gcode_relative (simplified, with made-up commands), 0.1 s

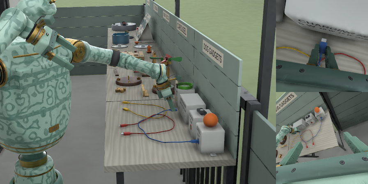R 384 -116 441, 51 60 -61, 55 -78 -31, 110. L 433 552 49, 27 22 -94, 59 -81 -2, 17. Camera 1237 -1051 712, -51 81 -31, 85 53 -2

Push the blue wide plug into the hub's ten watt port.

T2 G91 G1 X2.0 Y2.0 Z-1.1 A-0.5 B0.0 C0.1 S0.0
